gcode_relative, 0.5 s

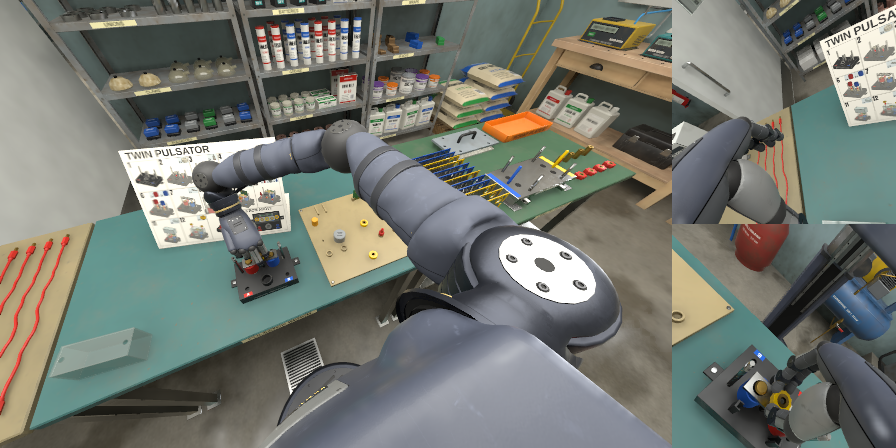R 487 -88 88, 0 -1 -100, -100 8 0, 16, tips 20 31 124, 24 58 124, 6 67 126, -10 43 56, -22 42 51. L 574 264 348, 0 0 -100, -100 0 0, 96, tips 15 12 123, 21 -106 124, 4 -106 125, -13 -107 122, -28 -104 102. Base. Head -39 51. Camera 110 -49 606, 49 -39 -78, -63 -78 0

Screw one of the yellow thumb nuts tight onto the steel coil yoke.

T1 G91 G1 X-0.2 Y0.4 Z-0.5 A0.0 B0.0 C0.0 S24.5
T1 M100 (thumb) -0.1 -3.1 -0.1
T1 M100 (index) -0.3 5.1 -0.2
T1 M100 (middle) -0.5 3.8 0.2
